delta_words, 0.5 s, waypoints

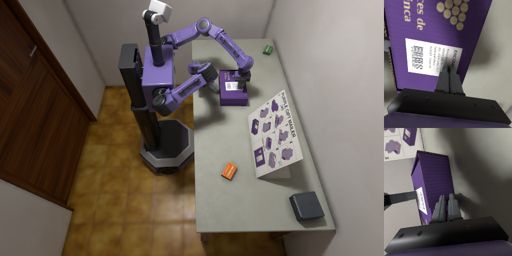R 159 1151 1048, 74 58 -35, -61 79 1, 10. L 309 1101 1019, 2 100 0, 100 -2 -1, 7. Base. Camera 1193, -1 85 53, 100 1 0

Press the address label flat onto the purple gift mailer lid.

R right 1 down 1 L left 55 down 4 away 1 tipaway 0 open 2 B500500500
